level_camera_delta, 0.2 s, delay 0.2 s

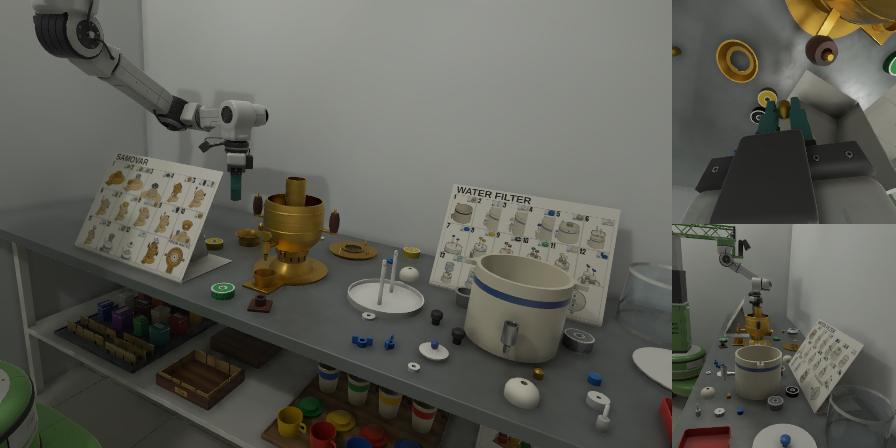R -266 285 1186, 0 100 0, 23 0 -97, 19. Base. Camera 469, 2 28 96, 100 -9 0

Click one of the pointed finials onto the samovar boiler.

R512453493499465501481 B500500500
